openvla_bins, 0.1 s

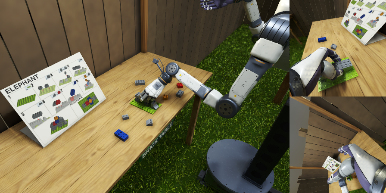R 373 -551 1107, -79 32 -52, -58 -11 81, 96, tips 15 -12 123, 21 106 124, 4 106 125, -13 107 122, -28 104 102. L -5 0 1102, -43 49 76, 57 -50 65, 25, tips 15 -26 124, 25 -67 125, 7 -67 125, -10 -43 56, -22 -42 51. Base. Camera 735, 0 -79 -62

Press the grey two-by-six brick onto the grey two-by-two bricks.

128 128 128 128 128 128 255 128 128 128 128 128 128 128 128 128 128 128 128 128 128 128 128 129 128 128 122 124 28 128 128 128 128 128 128 128 128 128 128 128 128 128 128 128 128 128 128
